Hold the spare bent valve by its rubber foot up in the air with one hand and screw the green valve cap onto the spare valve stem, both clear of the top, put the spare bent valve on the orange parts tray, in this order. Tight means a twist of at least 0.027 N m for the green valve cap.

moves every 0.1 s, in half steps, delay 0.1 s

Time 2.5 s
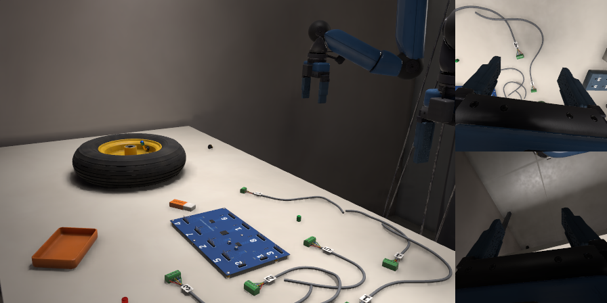C517 R578563617499600500539500408094e653530608 L594558418500600500538500408094e648516474

hold
B502499500
B506498500
B513495500
B519493500
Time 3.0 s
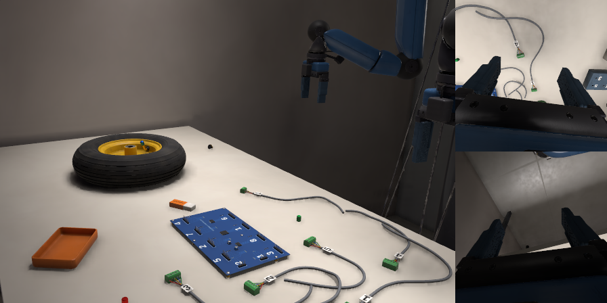C517 R574563617499600500539500408094e650530608 L591558418499600500538500408094e646516474

B525491500
B529489500
B532488500
B534487500
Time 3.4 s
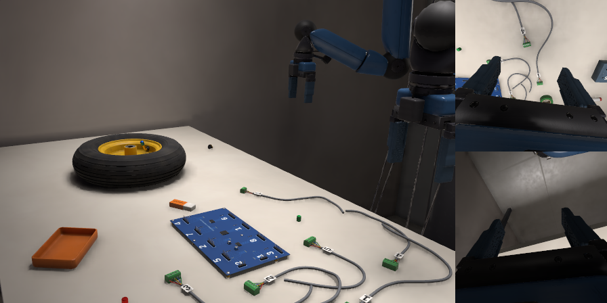C517 R561563617499600500539500408094e637530608 L578558417500600500538500408094e632516474

B535487499
B534487499
B532488500
B530489500
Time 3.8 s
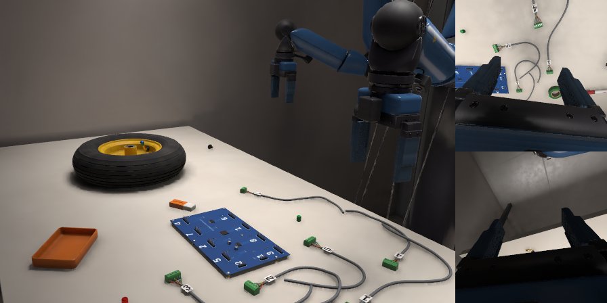C517 R545563617499600500538500408094e621530607 L561558417500600500538500407094e616516473

B526490500
B521492500
B515495500
B508497500
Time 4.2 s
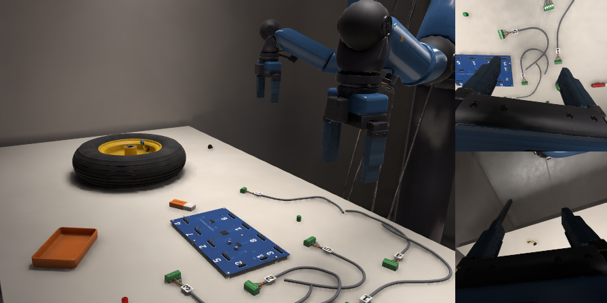C517 R534564616500600500538500408094e611530607 L550558417500600500538500407094e606516473

hold
hold
hold
hold
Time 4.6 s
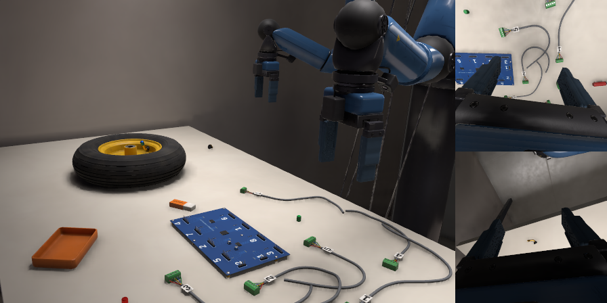C517 R535563616499600500538500408094e610530607 L551558417500600500538500407094e606516473

hold
R485506496499498502460 L495508511500496500460
R469514491501494502460 L494516528500490500460
R450524484500488500460 L492530550500480500460
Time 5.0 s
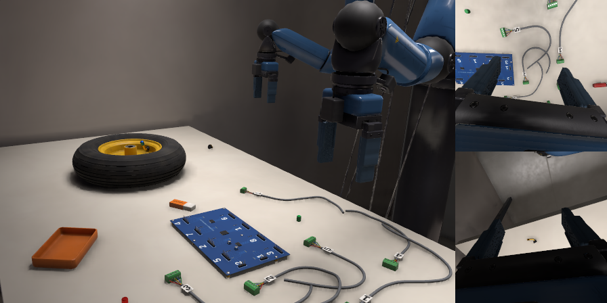C517 R530566615498600500541501409094e608530608 L550561421500600500543500410084e606517475

R431534479501482498500 L488540567500472500460
R420540476501480498460 L484550581500470500463
R412542473500480500466 L481552584500468500500
R410542471500480500500 L482554586500466500500
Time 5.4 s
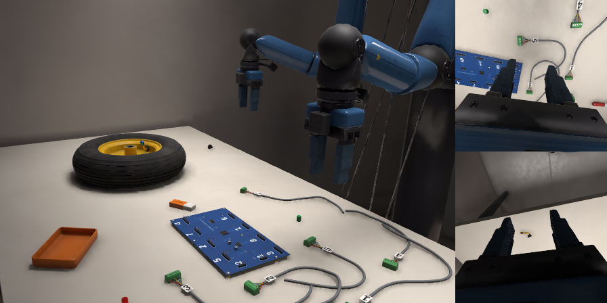C517 R515574610500600500553500415045e593530609 L547570436500600500561500421040e609522485

R410542471500478500500 L483554584500466500500
R412544472499478502500 L485554583500466500500
R416546475499480502500 L486556581502468501500
R423550477500484500500 L485560575502474501500
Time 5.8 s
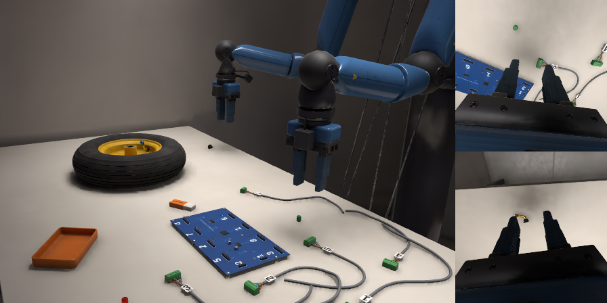C517 R494585603501600500567500426040e575527607 L543584457501600500580500441040e613525493

R435552480499488502500 L487558563500480500500
R456544486499492502500 L492546543500488500500
R475530493 L496530524
R490514497499498502500 L499514510501498502500
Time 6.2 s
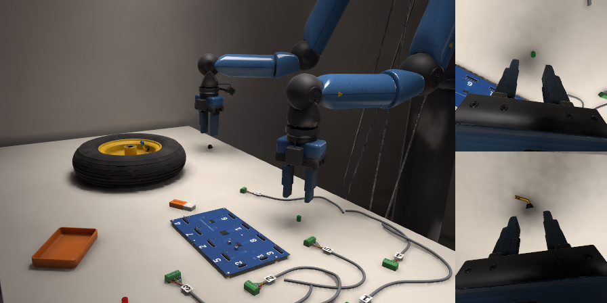C517 R485594600501600500570500429040e564523606 L541593465501600500585499447040e613526497

hold
L502498501
hold
R499504502 L500502500
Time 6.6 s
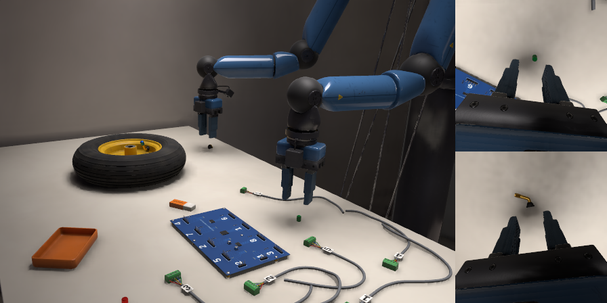C517 R485594600500600500571500429040e564523606 L541593465500600500585500447040e614526497

R501516502 L502516499
R503530503 L506530500
R505540504 L508540500
R503544503 L509544498
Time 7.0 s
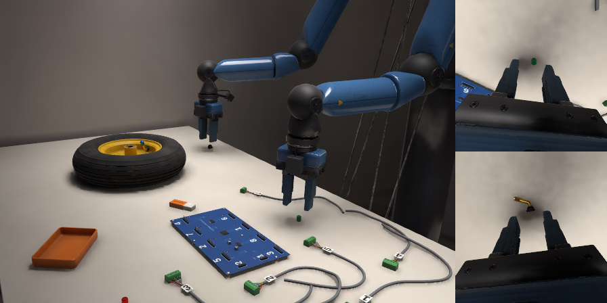C517 R486600601500600500571500429040e563523606 L542599465500600500585500447040e614526497

R504534501 L504534499
R502520501 L502520501
R500508500 L500508500
R500502500 L500502500
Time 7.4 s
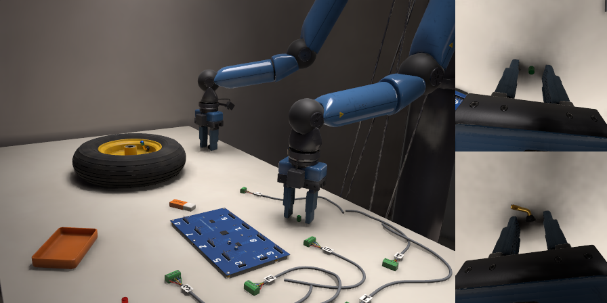C517 R486605601500600500571500429040e562523606 L543605465500600500585500447040e613526496

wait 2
R500498500500500500460 L500498500500500500460
hold
L500500500
R500500500
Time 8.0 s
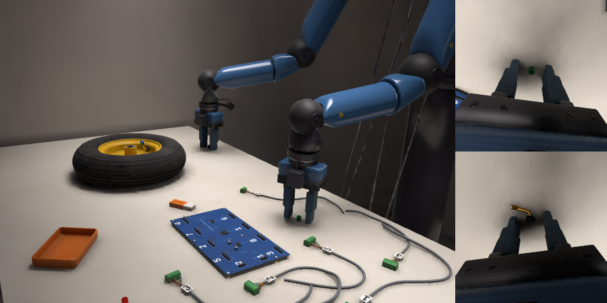C517 R486605601500600500571500429039e562523606 L543604465500600500585500447034e613526496

hold
hold
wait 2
R500498500 L500498500
R500486500498504499500 L500490500500498500500
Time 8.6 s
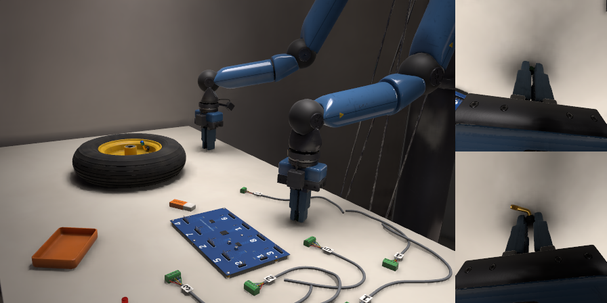C517 R486605601500600500571500429014e562522606 L543604465500600500585500447009e613526496

R501470498496512499500 L499478502502494501500
R506454485492528498500 L496462507505484504500
R511446468488544497500 L492450514509472507500
R516450444483564493500 L485444525514456508500
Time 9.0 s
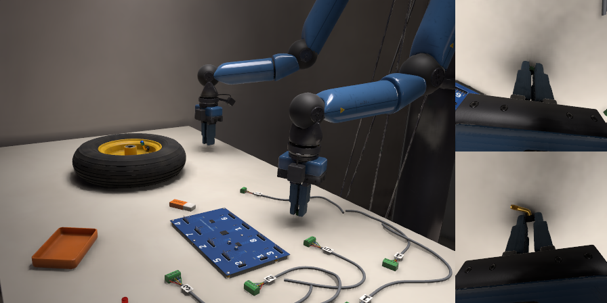C517 R487596597501600494555495416014e565524606 L541597466497600503591504458009e615526497

R521460423480582490500 L475442537521442508500
R525470409477590485500 L468446547527434507500
R525472403474594480500 L464450554531428507500
R525474401476594475500 L462452556534424503500
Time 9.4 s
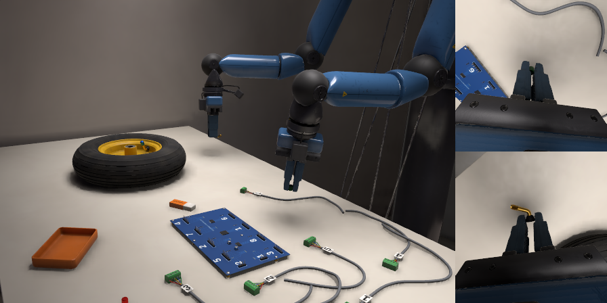C517 R491589581502598480500480402014e570526604 L536586474488598516599513500009e616527498

R527472402475594470500 L462450556537424500500
R527472402474592466500 L462450556540426497500
R527472402476590460500 L464450556543428495500
R525472401477588456500 L464448556546430492500
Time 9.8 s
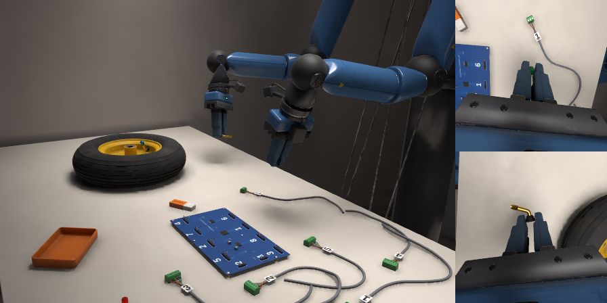C517 R498582557504591458426475438014e573526602 L526574488472590534578500562009e616527499

R525470401478586452500 L464448554549432489500
R525470401477584448500 L462448554550436485500
R525470403476582446500 L462450554550438483500
R526472406479576442500 L465458552548446482500
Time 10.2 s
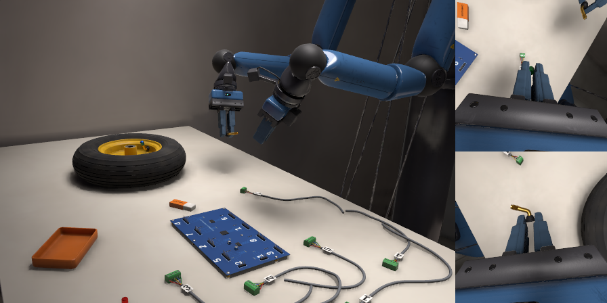C517 R503577538505582443400500491014e575527599 L519564499462579548544470585009e615527499

R525472411481568443500 L468470547542454483500
R517478430484554452500 L473488538533466486500
R511486451489536466500 L477502529521480491500
R507492475493520481500 L486508519512490495500
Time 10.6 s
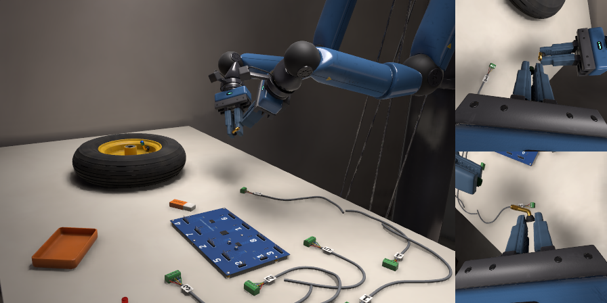C517 R508571520506571430415541534014e576527597 L512559509455569557512441580009e614526500

R502496492 L493506510507494498500
L496504505
R500500500
hold
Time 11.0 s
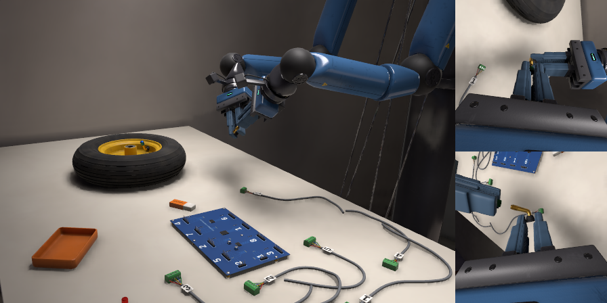C517 R508571519506570429418544536014e576527597 L511560511454567558509439578009e614526500

hold
hold
L499506504
L496510507499498502500
L496508507
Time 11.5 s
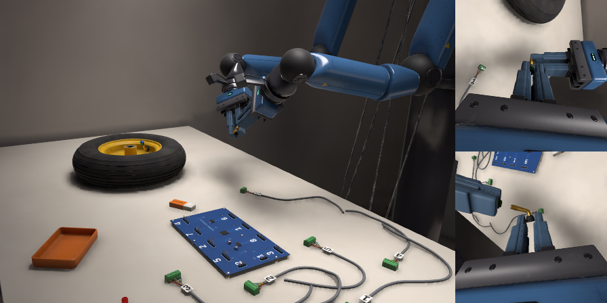C517 R508571519506570429418544536014e576527597 L510561511453567557509439579009e614526501

L496506505
L497504503
L497504503
L497504503
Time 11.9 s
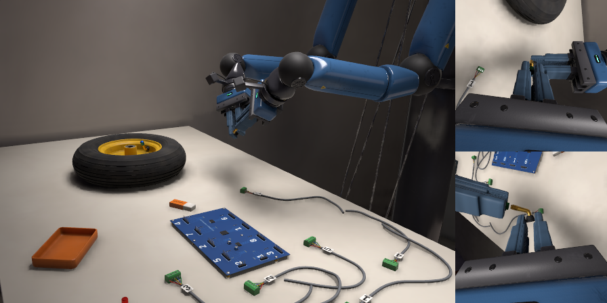C517 R508571519506570429418544536014e576527597 L509563512453567557509439579009e614526501

L497502503
L497502503
L499504504
L499502502
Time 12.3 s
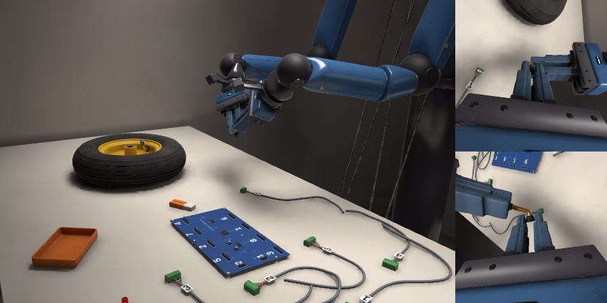C517 R508571519506570429418544536014e576527597 L509563513453567557509439579009e614526501

hold
hold
L500500500478532527500
L500500500456562554500
L499500502449572563500
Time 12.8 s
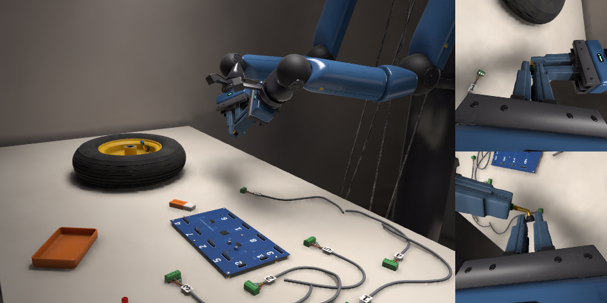C517 R508571519506570429418544536014e576527597 L509563513453567557538457582009e614526501

L499500502447574562500
L499500502447574562500
L500500500449574563500
L500502500449574563500
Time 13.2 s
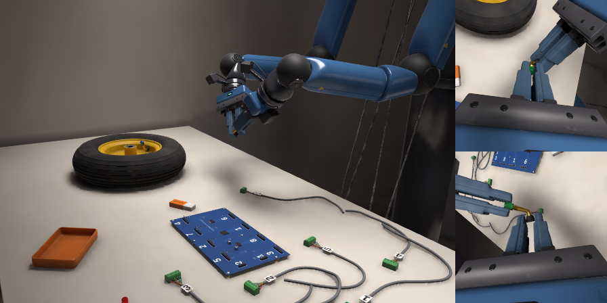C517 R508571519506570429418544536014e576527597 L509563513453567557581508557009e614526501

L500502500449574563500
L500500500447574564500
L499500502447574564500
L499500502449574563500
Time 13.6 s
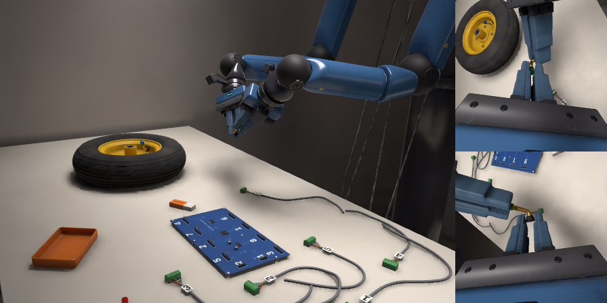C517 R508571519506570429418544536014e576527597 L509564513453567557579561495009e614526501

L499500502449574563500
L500500500449574563500
L500502500447574562500
L500502500447574562500
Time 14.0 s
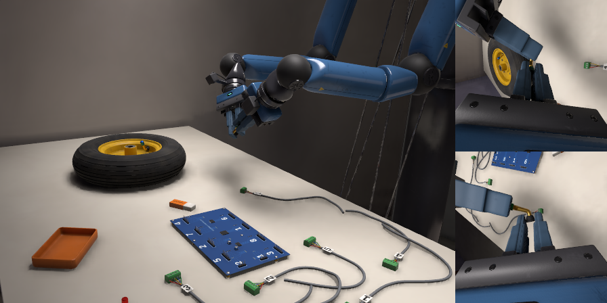C517 R508571519506570429418544536014e576527597 L509564513453567558525573436009e613526501

L499500502449574565500
L499500502449574565500
L499500502449574563500
L500500500447574562500
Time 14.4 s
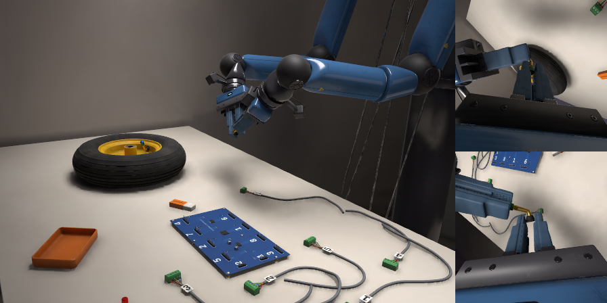C517 R508571519506570429418544536014e576527597 L509564513453567557454537419009e613526501

L500500500449574563500
L499502502449574563500
L499500502449574565500
L499500502449574565500
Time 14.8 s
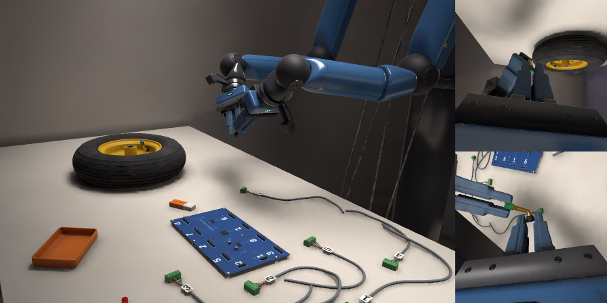C517 R508571519506570429418544536014e576527597 L509564513453567557412470464009e613526501

L499500502449574563500
L499500502447574562500
L500500500447574564500
L499502502449574563500
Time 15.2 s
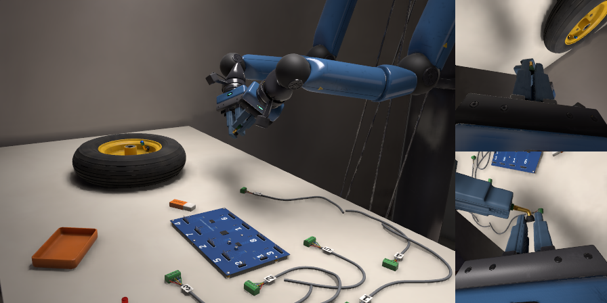C517 R508571519506570429418544536014e576527597 L509564513453568557429433522009e613526501

L499502502453568557510
L500500500471542538508
L500500500490516514500
hold
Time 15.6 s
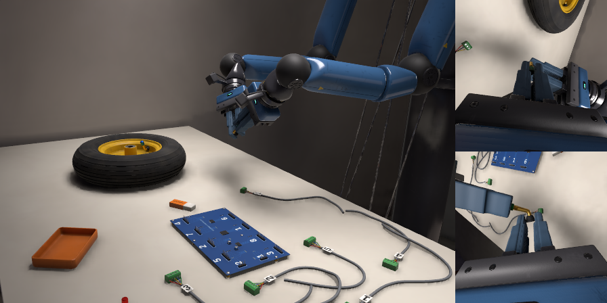C517 R508571519506570429418544536014e576527597 L509564513453567557472427563009e613526501

hold
hold
hold
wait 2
L500500500522468473500
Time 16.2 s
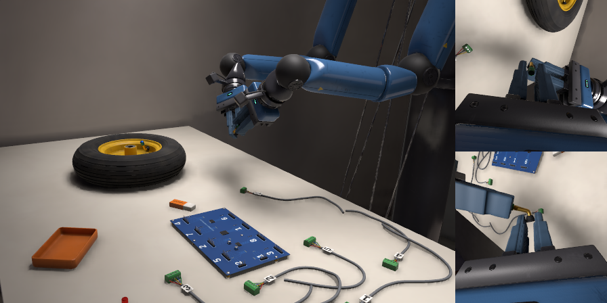C517 R508571519506570429418544536014e576527597 L509564513453567557472427563017e613526501

L500500500544438446500
L500498500551426437500
L500498500551426437500
L502500501551426437500
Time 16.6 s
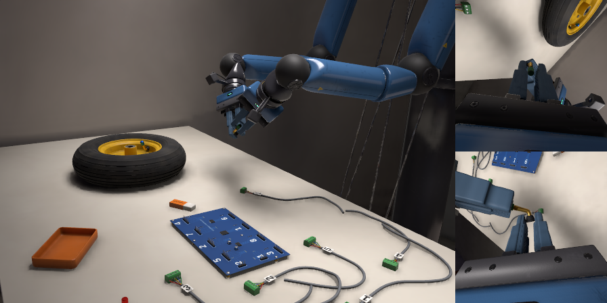C517 R508571519506570429418544536014e576527597 L509564513453567557422438509017e613526501

L502500501551426437500
L500498500551426437500
L500498500551426437500
L500500500551426437500
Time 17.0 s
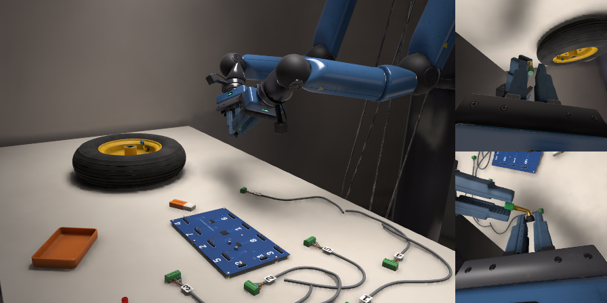C517 R508571519506570429418544536014e576527597 L509564513453567557417488445017e613526501

L502500501551426435500
L502500501551426435500
L500498500551426437500
L500498500551426437500
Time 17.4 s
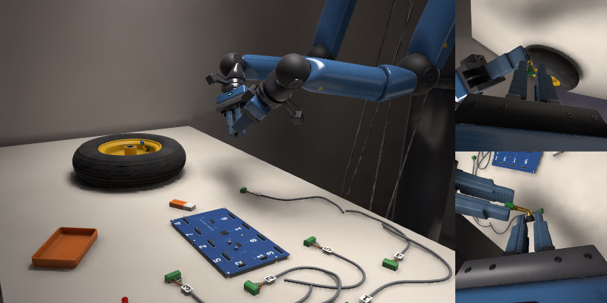C517 R508571519506570429418544536014e576527597 L509564513454568557467547418017e613526501

L500498500551426437500
L500500500551424437500
L500500500551424437500
L502500501553426438500
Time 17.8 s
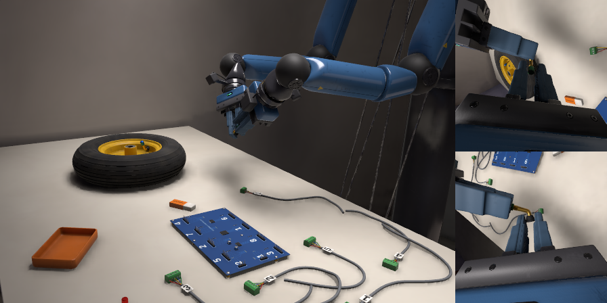C517 R508571519506570429418544536014e576527597 L509564513453568557547574451017e613526501

L502498501553426438500
L500498500551426437500
L500498500551426437500
L500500500551426437500
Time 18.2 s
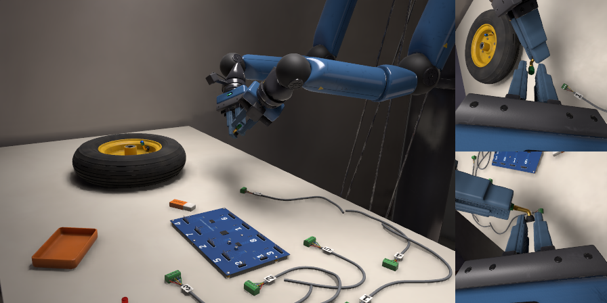C517 R508571519506570429418544536014e576527597 L509563513453567557585552508017e613526501

L500500500551426437500
L500500500551424437500
L502500501551424437500
L502498501551426437500
